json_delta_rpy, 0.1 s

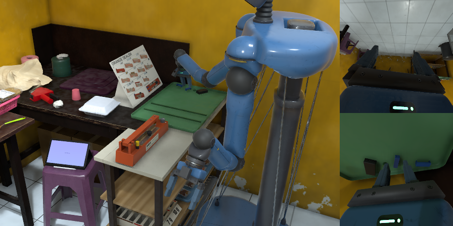R 460 -669 49, -19 -25 -95, 94 -32 -10, 37. L 228 543 118, 23 52 -82, -91 41 0, 94. Base. Camera 35 1485 932, 22 -87 -45, -97 -25 2

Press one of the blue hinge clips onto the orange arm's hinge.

{"right": {"position": {"x": -0.4, "y": 0.0, "z": 3.1}, "rotation": {"roll": 2.7, "pitch": 0.3, "yaw": 7.8}, "grip": 0.58}}
